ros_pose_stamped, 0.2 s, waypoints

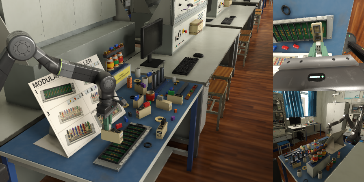R 497 -439 169, 0 1 -100, -100 -1 0, 15. Base. Camera -527 -1071 886, 82 39 -41, 42 -91 -1
pose: {position: {x: 0.4971, y: -0.4386, z: 0.1692}, orientation: {x: -0.712, y: 0.703, z: 0.003, w: 0.001}}
gripper: {position: 0.0153}
base: {forward: 0.0000, left: 0.0000, turn_left: 0.000}

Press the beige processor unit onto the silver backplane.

pose: {position: {x: 0.5010, y: -0.4434, z: 0.1702}, orientation: {x: -0.707, y: 0.707, z: 0.000, w: 0.001}}
gripper: {position: 0.0000}
base: {forward: -0.0001, left: 0.0000, turn_left: 0.000}
